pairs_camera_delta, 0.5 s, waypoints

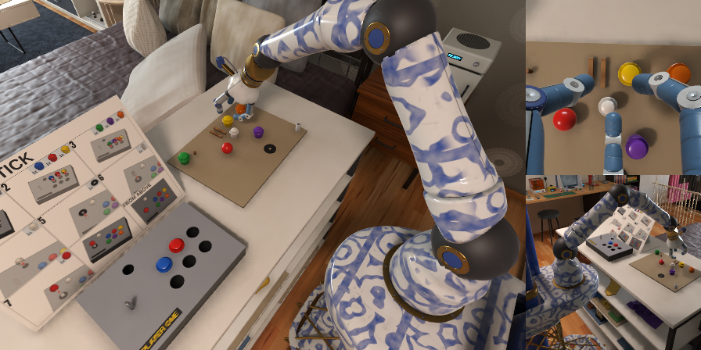R -99 -198 888, -45 32 83, 82 -23 53, 42, tips 0 -29 147, 25 14 147, -25 15 147. Base. Camera 1505, 3 -62 -79

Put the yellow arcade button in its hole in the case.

position x=-1 y=-5 z=+38 rotation rx=+0.4 ry=+0.7 rz=+0.6 grip=+1 thumb thumb_x=+0 thumb_y=+0 thumb_z=+0 index index_x=+0 index_y=+0 index_z=+0 middle middle_x=+0 middle_y=+0 middle_z=+0 | base forward=+0 left=+0 turn_left=+0.0
